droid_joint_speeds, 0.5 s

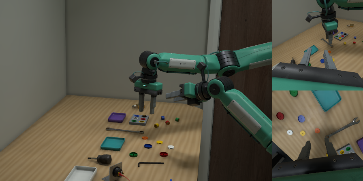R joints 73 -1 -47 36 -133 95 -29, 804 -68 124, 3 5 -100, 82 -57 -1, 42. L joints 38 25 -31 106 -137 54 -22, 712 89 228, 72 -59 -36, -69 -61 -39, 37. Torso joints 641. Camera 852 1678 700, 0 -96 -27, -100 -1 3

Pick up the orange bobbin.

[0.00, 0.00, 0.00, 0.00, 0.00, 0.00, 0.00, 0.62, 0.00, 0.00, 0.00, 0.00, 0.00, 0.00, -0.01, 0.67, -0.091]
